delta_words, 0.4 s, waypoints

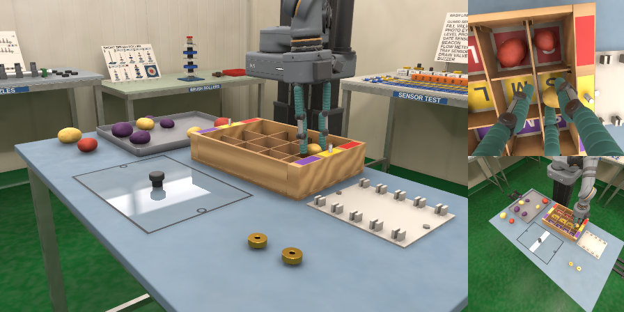R 166 260 858, 8 100 -5, 98 -9 -20, 37. Base. Camera 336, 0 32 95, 100 0 0

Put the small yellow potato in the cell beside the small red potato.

R left 1 down 31 near 1 tipaway 0 open 14 B500500500
